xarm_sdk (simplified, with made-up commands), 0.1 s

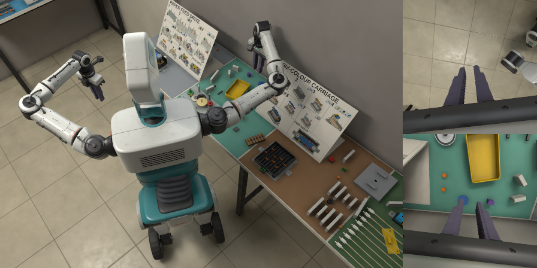R 447 -568 923, 1 1 -100, 91 41 1, 27. L 469 260 937, 0 0 -100, -69 -72 0, 19. Base. Camera -719 -53 2150, 56 -9 -82, -23 -97 -6
right.set_servo_cartesian([447.3, -567.8, 922.9, 179.5, -0.2, 114.2])
right.set_gripper_position(181)
left.set_servo_cartesian([469.5, 259.9, 937.4, -180.0, 0.0, -43.8])
left.set_gripper_position(123)
base.move(0.0, 0.0, 0.0)

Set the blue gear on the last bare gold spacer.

right.set_servo_cartesian([448.7, -591.6, 890.0, 179.8, 0.3, 117.1])
left.set_servo_cartesian([469.6, 259.9, 937.2, -180.0, 0.1, -43.8])
